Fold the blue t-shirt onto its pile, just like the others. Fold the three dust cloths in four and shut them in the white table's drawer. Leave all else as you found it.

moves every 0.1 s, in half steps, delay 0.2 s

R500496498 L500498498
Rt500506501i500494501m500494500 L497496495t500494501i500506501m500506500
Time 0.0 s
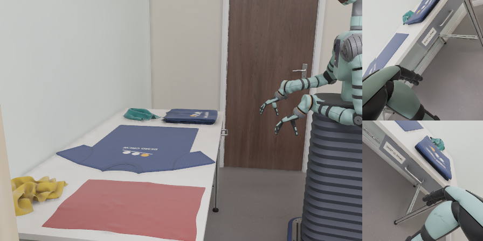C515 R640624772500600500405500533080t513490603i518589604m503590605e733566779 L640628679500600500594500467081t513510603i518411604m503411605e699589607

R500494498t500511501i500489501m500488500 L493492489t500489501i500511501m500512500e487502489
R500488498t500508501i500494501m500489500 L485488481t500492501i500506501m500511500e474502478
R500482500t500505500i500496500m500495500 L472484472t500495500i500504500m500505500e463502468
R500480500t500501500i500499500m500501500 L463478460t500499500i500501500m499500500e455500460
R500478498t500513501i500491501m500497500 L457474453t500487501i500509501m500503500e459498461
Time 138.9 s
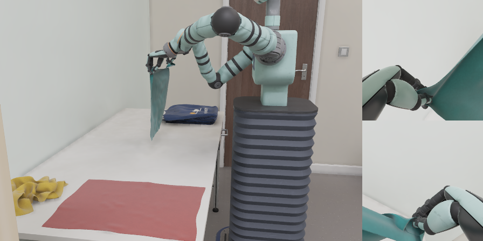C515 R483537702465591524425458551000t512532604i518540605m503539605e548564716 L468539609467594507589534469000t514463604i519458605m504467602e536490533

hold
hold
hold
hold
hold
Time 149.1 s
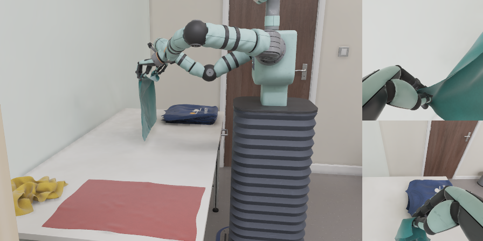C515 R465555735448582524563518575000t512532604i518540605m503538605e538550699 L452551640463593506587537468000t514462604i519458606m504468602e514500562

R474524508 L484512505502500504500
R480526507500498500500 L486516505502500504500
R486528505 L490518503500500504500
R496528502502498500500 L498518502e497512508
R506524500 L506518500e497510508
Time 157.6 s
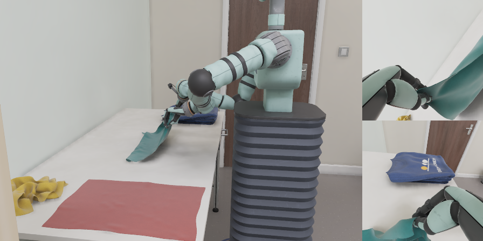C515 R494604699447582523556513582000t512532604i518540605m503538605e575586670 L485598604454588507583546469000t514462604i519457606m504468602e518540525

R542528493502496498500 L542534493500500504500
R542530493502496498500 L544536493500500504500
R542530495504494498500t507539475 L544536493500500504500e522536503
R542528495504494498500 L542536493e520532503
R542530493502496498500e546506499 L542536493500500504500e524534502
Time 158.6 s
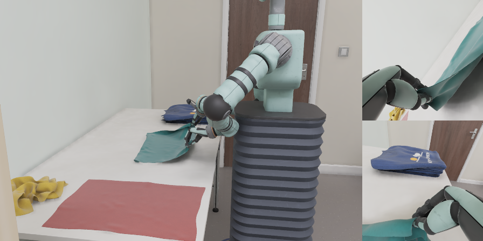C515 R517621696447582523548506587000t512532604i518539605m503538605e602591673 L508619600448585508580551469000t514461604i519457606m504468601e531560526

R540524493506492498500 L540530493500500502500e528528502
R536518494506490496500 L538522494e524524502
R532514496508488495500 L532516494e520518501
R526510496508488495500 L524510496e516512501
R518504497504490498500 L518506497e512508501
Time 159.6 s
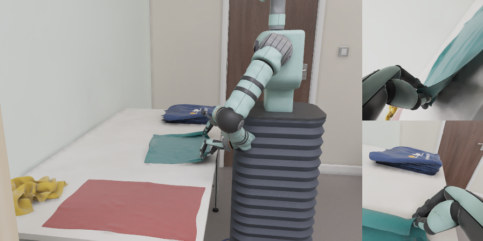C515 R533631693448582524535495594000t512533604i518539605m503538605e618589679 L524631598446584508579553469000t514461604i519457606m504468601e541570527

hold
hold
R498498500500498500500
L498498500
hold
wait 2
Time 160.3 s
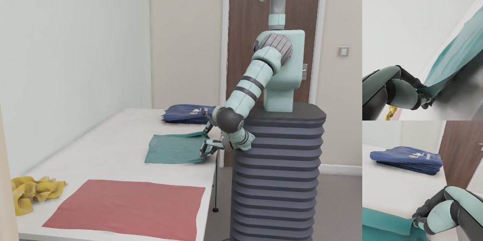C515 R532631693448582523534495594000t512533604i518539605m503538605e618589679 L523631598447584508579553469000t514461604i519457606m504468601e541570527

hold
R500496504t507538476i495475483m502487491 L502496500t505466476i495528483m501506496
R501496508t504523488i498488493m500499497 L502494498t502480488i497514492m500494501
R503496512t502495500i500513502m500522502 L502492498t499510500i500490500m499472505
R503496516t501475501i501533502m500529501 L504492498500500502500t499530501i501473500m499463505
R503496516t502469501i499529500m501531499 L504492496t498537502i499474499m500461503
R505496514t500476500i499522498m501517498 L504490496i498478499m500478499
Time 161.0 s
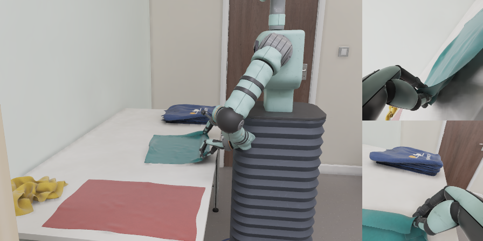C515 R533631695448582523534495594000t511533603i518543605m503544605e619589680 L524630598447584508579553469000t515460602i520454606m504463601e541570526

R505496516t500490499i499508498 L502490498t499512499i498491499m500492499
R503496516m500502500 L502492498t499503500
R503496516 L502492498m500501500
R503496516t500501500 L504492498
R503496516t500501500 L504490498
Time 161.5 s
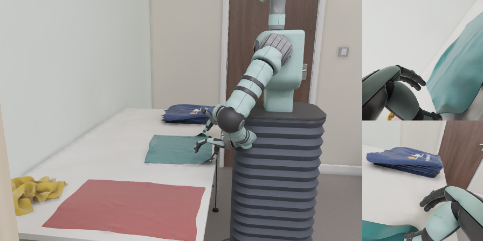C515 R533630699448582523534495594055t513505604i517573605m504573605e620589682 L524628597446584508579554469056t513495604i518427605m503426605e541570525

R503496516 L504490498
R505496514 L504492498
R505494514 L502492496
R503494512e506500494 L502492496
R501496510e503502488 L502492498
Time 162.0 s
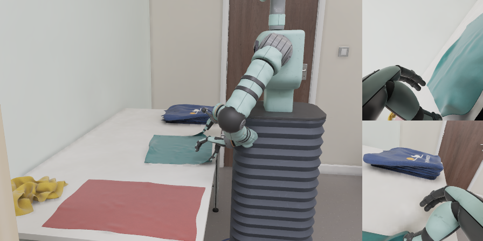C515 R534630703448582523534495594055t513505604i517573605m503573605e621588685 L525627596446584508579554469056t512495605i518427605m503427605e542569523

R499490508502498498500 L500490498500500498500
R495482508502492496500 L496486496500502496500
R491468513504486494500e501498512 L491478491498504494500e477474489
R485454517505480490500e501498512 L489468487495504492500e471464484
R479444521507474488500 L485462485493506488500
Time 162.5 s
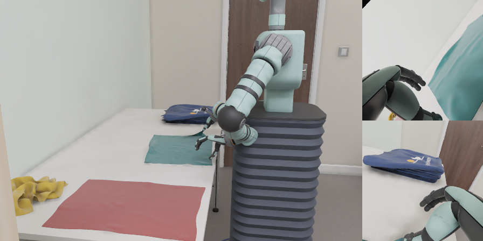C515 R534628706449583522531494595055t513506604i517573605m503573605e622588685 L525625595447585509579553469056t512495605i518427605m503427605e541568522

R475440524509470485500 L481460485493508488500
R473448518509468485500 L477462487495508488500
R473460512507468488500 L477468489495506490500
R479472509507468490500 L482476493495506492500
R486480507507468490500e498478560 L486484497495506492500
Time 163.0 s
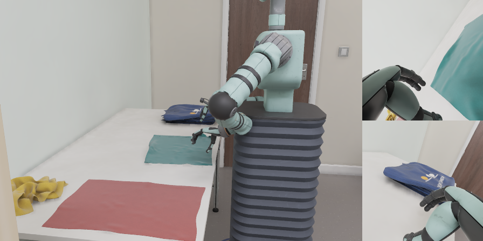C515 R528614711455588516505485599055t513506604i517573605m503573605e620587693 L520615591457590507582542461056t512495605i518427605m503427605e532555516

R488484503507466490500 L488488497497506492500
R486486501505466492500 L488488497497506492500
R486488503505466492500 L488488499497504492500e480466501
R486488503507466490500 L488488499497504492500
R484488501505466490500 L486490497497506492500
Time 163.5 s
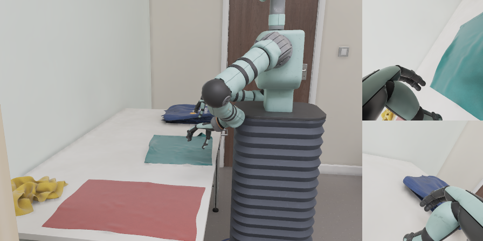C515 R523609712460591508472479594055t513506604i517573605m503573605e618581708 L516612590465593506583534455056t512495605i518427605m503427605e527545514

R482488499505466492500e486462559 L486490497498506494500
R484486499505466492500 L486488499498506494500
R484486501507466492500 L484488499495506492500
R482488499507466492500 L484488499495506492500
R482488499505466490500 L486488497497506492500
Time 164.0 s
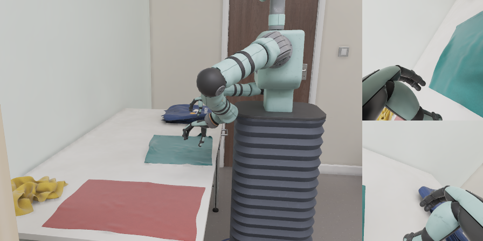C515 R518607712467594502441478578055t513506604i517573605m503573605e615572724 L512609589471596506582528450056t512495605i518427605m503427605e523536514

R484488499505466490500 L486490497497506492500
R484488499505466492500 L484490497497506492500
R482488499505466492500e472448540 L484488499498506494500
R482488499505466490500 L486488499498504494500
R484488499507466490500 L484488499497504492500e488466507
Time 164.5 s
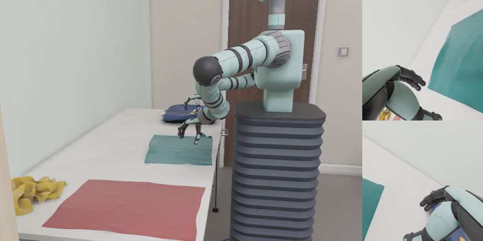C515 R513605712476597500418480553055t513506604i517573605m503573605e609560735 L507607589479598504581520445056t512495605i518427605m503427605e520527514

R484488499507466490500 L484490497497506492500e488462507
R482488497505466492500 L486490497497506492500e492468506
R484486497505466492500 L486488497497506492500e494470506
R486488497505468490500 L486490497498506494500e496476504
R486490499505472492500 L488490499498504494500
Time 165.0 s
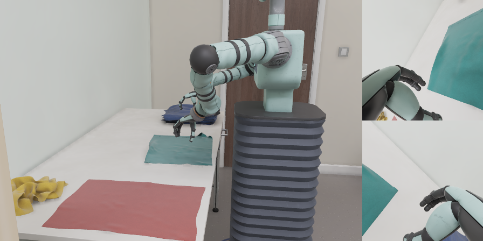C515 R508603712485599500404485522055t513506604i517573605m503573605e601547743 L503605589486599503579513440056t512495605i518427605m503427605e518518515

R490492499504480496500 L492492499
R496494498502488496500 L496494498500502498500
hold
hold
hold
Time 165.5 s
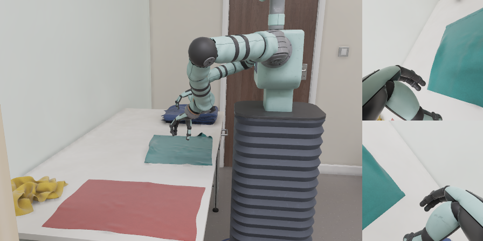C515 R504601712492600502400492499055t513506604i517573605m503573605e594539746 L500603588491600502577508437056t512495605i518427605m503427605e517513516

hold
hold
R502498498 L504500498
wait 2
R502496498
hold
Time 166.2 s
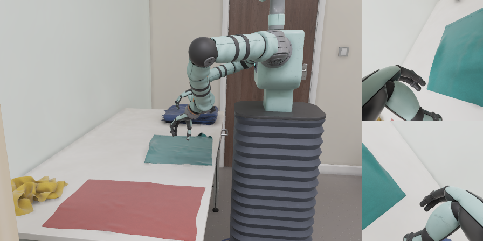C515 R505601711492600502400492499055t513506604i517573605m503573605e594539746 L500603588491600502577508437056t512495605i518427605m503427605e517513516

R502496498t500499500i500501500m500501500 L502496500i500499500m500499500
R498496494500496500500 L504496504500504500500
R493494490500490500500 L507494512498508498500
R485492483500484498500 L512492523498512498500
R474492476500476498500 L518490535500518498500
R468490470500468498500 L523486545500524496500
R462488466502464496500 L525486550498528496500e477482546
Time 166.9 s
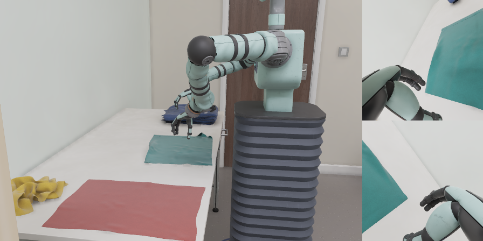C515 R503600709493600501401493491056t513505604i518574605m503574605e591539745 L502603591492600501574507433057t512495605i518426605m503426605e516513518

R462488464502462496500 L528484554498530496500e476478556
R462486462500462496500 L528484554500530496500e478474556
R461486460500462496500 L528486554500530496500e481480553
R463488460502462496500 L528486554498530496500e483482555
R465488458502462496500 L527486552498530496500e486478559
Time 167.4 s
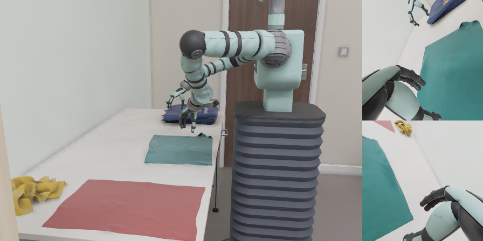C515 R492599700496600500409496459057t513505604i518574605m503574605e577536743 L508600606496600501554503416057t512495605i518426605m503426605e510507531

R465492456500462496500 L527488552500528496500e488476563
R463490454500462498500 L530486554500526496500
R465492450500462500500 L530490554500524498500
R464488446500462500500 L530490556500522500500
R464490440502462500500 L532492558500522500500
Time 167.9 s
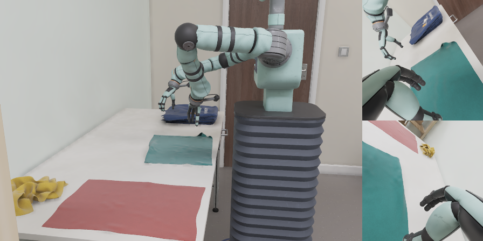C515 R481597688500600500430500428057t513505604i518574605m503574605e562537735 L515597621500600500528500404057t512495605i518426605m503426605e506502548

R466492438502462502500 L532492558500522500500
R466494438500462502500 L532492558502520500500
R466494438500464500500 L532494558502520500500
R468494438502464500500 L530494556500520500500
R472494442502468502500 L527494548500518500500
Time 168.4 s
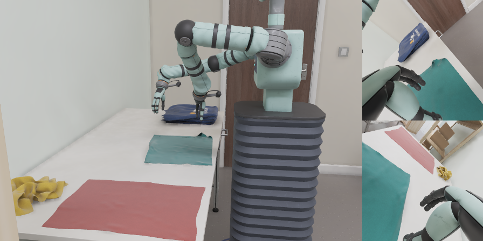C515 R471595672500600500462500408057t513505604i518574605m503574605e545541719 L523595638500600500508500400057t512495605i518426605m503426605e506499566

R477494451500474502500 L525494541502514500500
R486494467500480500500 L518496527502510500500
R493496478502488500500 L511496515500506500500
R497496488
hold
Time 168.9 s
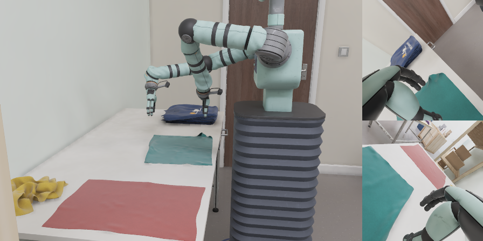C515 R464595659501600500489500401057t513505604i518574605m503574605e533539699 L530595651500600500492500400057t512495605i518426605m503426605e510497581

L502498500
hold
R504498498 L502498498
R504506498e500516496 L502506496e498512496
R502520498e500538494 L502520498e492532493
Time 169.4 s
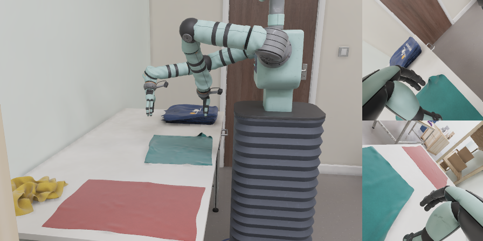C515 R463595658500600500491500400057t513505604i518574605m503574605e532538697 L530595652500600500491500400057t512495605i518426605m503426605e510497583

R502534498e500558496 L502534498e487550489
R502544500e500564496 L502542498e485560489
R502550498e500562494 L500548500e485566489
R502544498e498556496 L502542500e485560491
R504534498500500500500e496552502 L504536498e487552491
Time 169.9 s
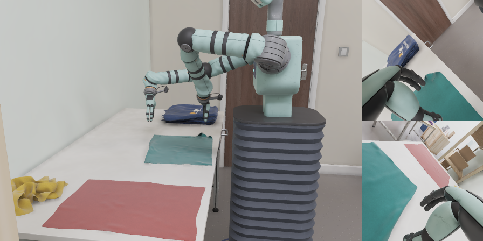C515 R463603658500600500491500400057t513505604i518574605m503574605e532550696 L530603652500600500491500400057t512495605i518426605m503426605e508507580

R504532500e496550504 L502534498e487550491
R502534500e496550504 L502534498e487550491
R502536498e496550504 L502536498e485554491
R502534498e496550506 L502536498e485556491
R504532498e496550506 L502534500e485556489
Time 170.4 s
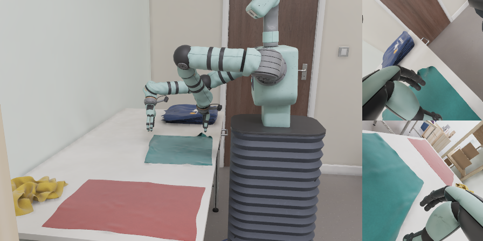C515 R463615658501600500491500400057t513505604i518574605m503574605e532565698 L530614652500600500491500400057t512495605i518426605m503426605e504523578

R504530500e496550506 L502534500e485558487
R502522500e495546510 L502526498e485554487
R502510498e495534510 L502512498e487540485
R502498498e496514502 Le493520488
L504496498
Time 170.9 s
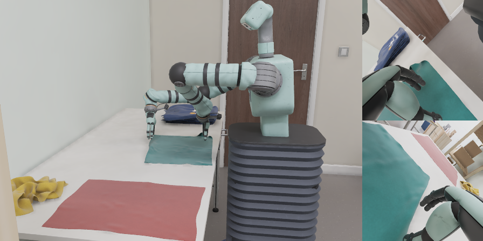C515 R463625658500600500491500400057t513505604i518574605m503574605e532580701 L530624652500600500491500400057t512495605i518426605m503426605e500539575

hold
hold
hold
R502502500 L500502500
R504504498 L500504500
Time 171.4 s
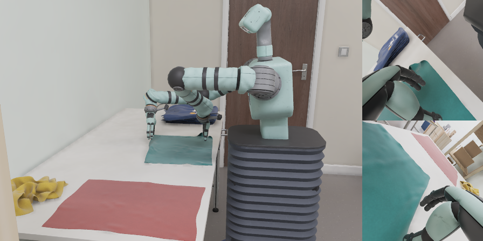C515 R463625658500600500491500400057t513505604i518574605m503574605e532581702 L530624652500600500491500400057t512495605i518426605m503426605e499542573

R504506498500500502500 L502506498
R506510498 L504510496
R508514497 L504516498
R506518498 L502520498
R506522498 L502522498
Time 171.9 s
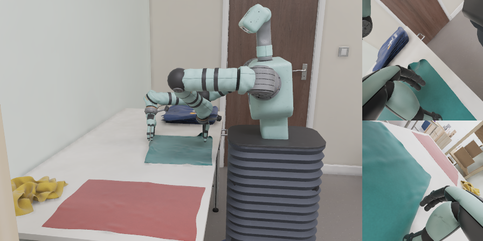C515 R463627658500600500491500400057t513505604i518574605m503574605e532583702 L530626652500600500491500400057t512495605i518426605m503426605e499543573

R508522497500498500500 L502524498
R508522497 L502522498
R508520497 L504520496
R508516497 L502516498
R506512498 L502514498
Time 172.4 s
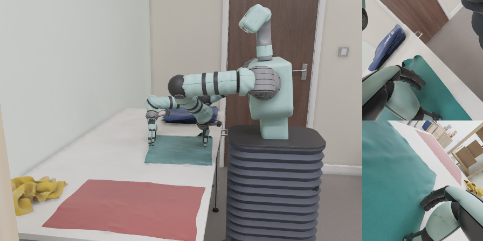C515 R465633657500600500492500400057t513505604i518574605m503574605e534585701 L530633651500600500491500400057t512495605i518426605m503426605e499550573

R504508500 L502508498
L502504498
R504502500
Lt501500500
R502502500 Lt501501500m500500501
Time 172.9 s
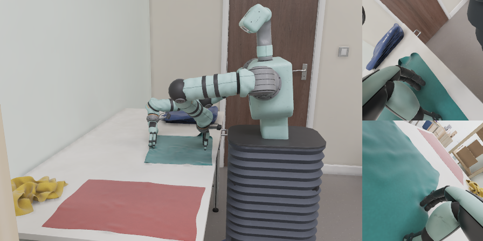C515 R465636657500600500492500400057t513505604i518574605m503574605e534587700 L530636651500600500491500400057t512495605i518426605m503426605e500553573

Rm501500501
Rt500503500i500496500m501497501 Lt501498500i500504500m500503501
Rt500506500i500494500m500495501 L502502498500500500500t500496500i500506500m500505500
Ri500494500
Rt500505500i500495500m500495500 Lt500496500i500505500m500505500
Rt500505500i500495500m500495500 L500502500t500495500i500505500m500505500
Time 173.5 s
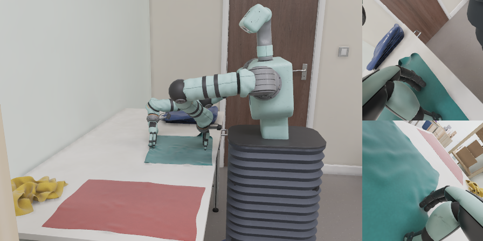C515 R466636657499600499492499400050t513508604i517570605m503572605e535587700 L530636651500600500491500400053t512494605i518430605m503428605e500554572

Ri500495500m500495500 Li500505500m500505500
Rt500504500i500495500m500496500 Lt500495500i500505500m500505500
Rt500504500i500496500m500496500 Lt500495500i500505500m500504500
Rt500504500i500495500m500496500 Lm500504500
Rt500504500m500496501 Lt501495500i500504500m500504500
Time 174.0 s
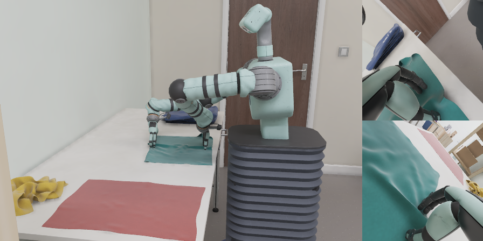C515 R466636657499600500492500400039t513513604i517563605m503566605e534587700 L530636651500600500491500400042t512491604i518436605m503435605e500553572

Rt500504500i500496500m500496501 Lt501495500i500504500m500504500
Rt500504500i500496500m500496500 Lt501495500i500504500m500504500
Rt500504500i500496500m500496500 Lt500495500i500504500m500504500
Rt500504500i500496500m500496500 Lt500495500i500504500m500504500
Rt500505500i500496500m500496500 Lt500495500i500504500m500504500
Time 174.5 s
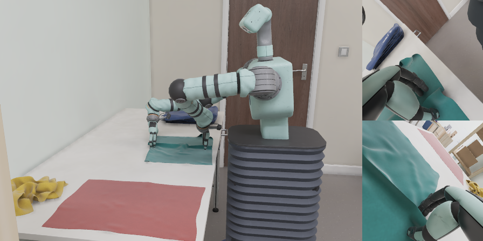C515 R466636657499600500492500400029t512517604i517558605m503561605e534587700 L530636651500600500491500400033t513487605i518442605m503440605e500553573

Rt500505500i500496500m500496500 Lt500494500i500504500m500504500
Rt500505500i500496500m500496501 Li500504500m500504500
Rt500505500i500496500m500496501 Lt500494500i500504500m500504500
Rt500505500i500496500m500496500 Lt500494500i500504500m500504500
Rt500505500i500495500m500495500 Lt501494500i500504500m500504500
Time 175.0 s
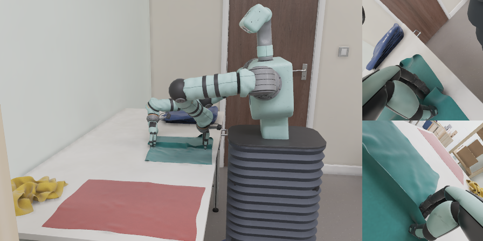C515 R466636657500600500492500400017t512523605i517551605m503554605e534587700 L530636651500600500491500400022t512481605i518448605m503447605e500553573

Rt500505500i500495500m500496500 Lt501493500i500505500m500505500
Rt500505500i500495500m500496500 Lt501493500i500505500m500505500
Rt501506500i500495500m500496500 Lt500493500i500505500m500505500
Rt501506499i500495499m500496500 Lt500493500i500505500m500505500
Rt500507499i500494498m500495500 Lt500493499i500505499m500505500
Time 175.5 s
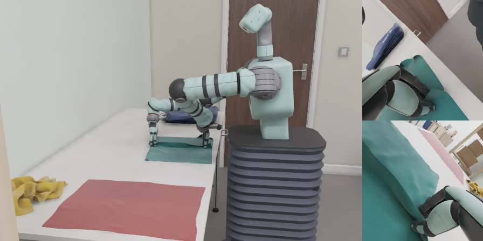C515 R466636657500600500492500400006t512528605i517545605m503548605e534587700 L530636651500600500491500400009t512475605i518454605m503453605e500553573

Rt500503499m500495500 Lt500492499i500506498m500505500
Ri500501500m500495500 Lt501495498i500502499m500501499
Rm500495500 Lt502480493i498510496m501506497
Rt501512497i499496499m500498499 Lt505466483i497520489m501511493
Rt503527489i498485493m501494496 Lt507459474i497527483m501514491
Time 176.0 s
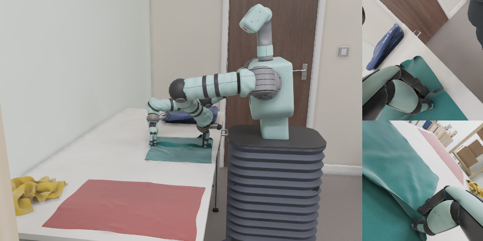C515 R466636657500600500492500400000t512529605i518542605m503541605e534587700 L530636651500600500491500400000t512471605i518458605m503458606e500553573

Rt506539477i498475485m501490492
Rt507541473i497473483m501487491
Rt506540474
Ri497474484
hold
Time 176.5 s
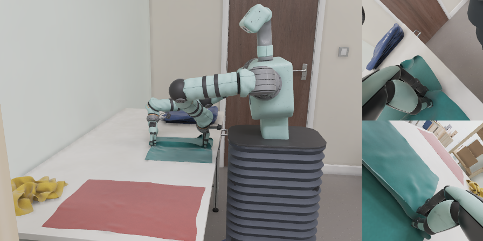C515 R466636657500600500492500400000t512532604i518541605m503543605e534587700 L530636651500600500491500400000t511468604i518459605m504458605e500553573

hold
R502500500 L500498498
R502496500 L500494498
R502488500 L502486500
R502476500 L502476500
R502466500 L502468498
R502460498t506538475 L502460498
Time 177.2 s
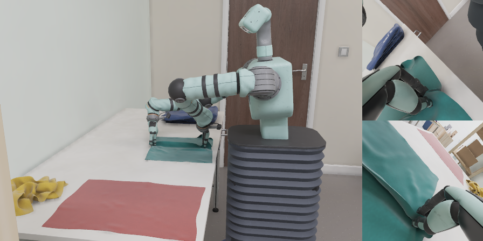C515 R465635657500600500492500400000t513533604i518541605m503542605e534587700 L530635651500600500491500400000t511468604i518459605m504458605e499552572

R500452498 L500452500
R500446500i497473483 L500448498
R500444502m501486492 L500446498500502500500
R500444500500502500500 L500446498
R500444500 L500444498500502500500e508434505
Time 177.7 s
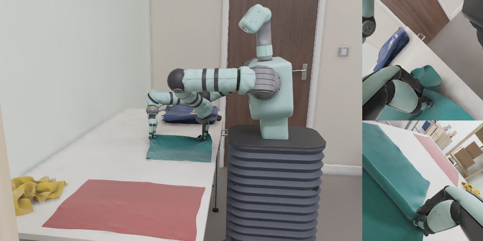C515 R465624657500600500491500400000t513534604i518542605m503541605e533583704 L530624651500600500491500400000t511468604i518460605m504458605e499542572

R500444500500502500500 L500444496500502500500
R500442502 L502444496
R500444502498502500500 L500446498500502500500
R500444502 L500444498500504500500
R500444502500504500500 L500444496
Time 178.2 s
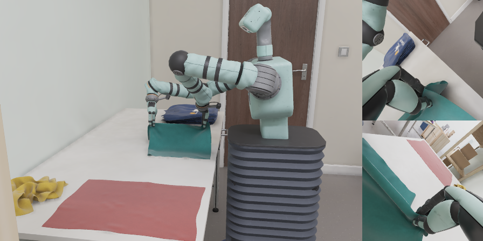C515 R465609658499600500490500401000t513534604i518541605m504541605e531576707 L529609651500600500490500401000t511468604i518460605m504458605e501525572

R500444500 L500444496500502498500
R500444500 L500446496
R500444502500502500500 L500446496500502500500
R502444502 L500446496e544430505
R502444502500502500500 L500446498500502500500e523460484
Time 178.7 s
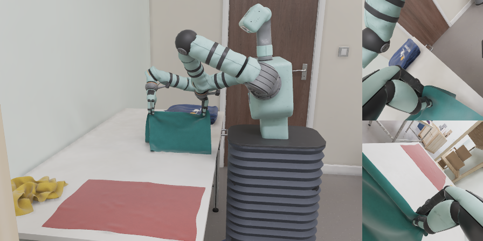C515 R464594659499600500488500401000t513534604i518541605m504541605e529568710 L528594650500600501487501401000t511468604i518460605m504458605e508506571

R500446500500502500500 L502446498500504500500m501515491e500492468
R498450498500502498500 L502452494e490506465
R500458500 L502460494
R500466500500502500500 L502468496
R502472500 L502474498500502500500
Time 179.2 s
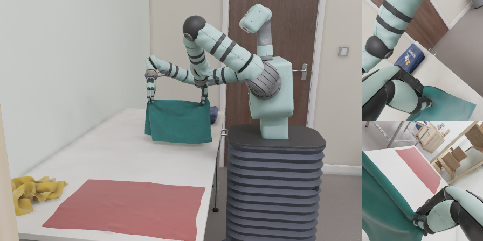C515 R464580660500600500486500401000t513534604i518541605m504541605e527559710 L528580650500600501485501401000t511467604i518460605m504458605e513495567

R502480500 L502482500
R502488500 L502490500
L502494498
L502496498
hold
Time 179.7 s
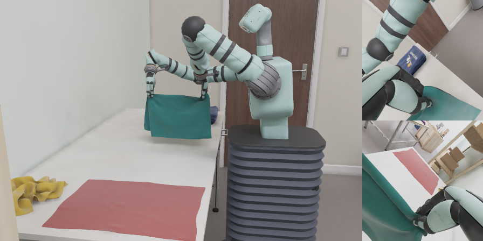C515 R463574660500600500485500401000t513534604i518541605m504541605e526556711 L527574650500600501484501401000t511467604i518460605m504458605e512496563

hold
hold
hold
hold
hold
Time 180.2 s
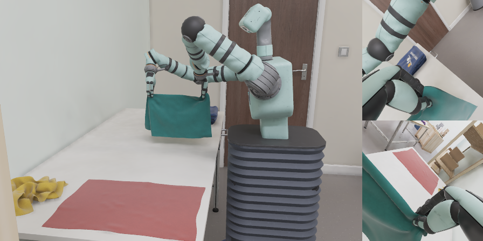C515 R463574660500600500485500401000t513534604i518541605m504541605e526556711 L527573650500600501484501401000t511467604i518460605m504458605e512496563

hold
hold
hold
hold
hold
